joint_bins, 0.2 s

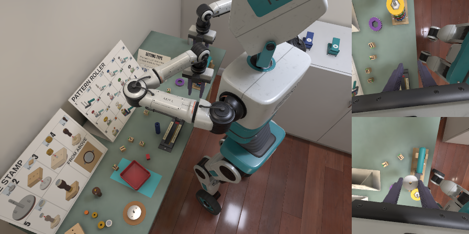R joints 108 33 -104 103 -77 83 -43, 445 -129 971, 1 -1 -100, -94 -35 -1, 47. L joints 92 29 -81 131 -83 96 38, 287 79 967, 0 -1 -100, -90 -44 0, 44. Torso joints 355. Base. Camera -157 666 1859, 39 -39 -83, -71 -70 0

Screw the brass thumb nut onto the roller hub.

133 117 128 147 132 121 152 73 126 166 129 137 127 130 124 87 128 128 128 128
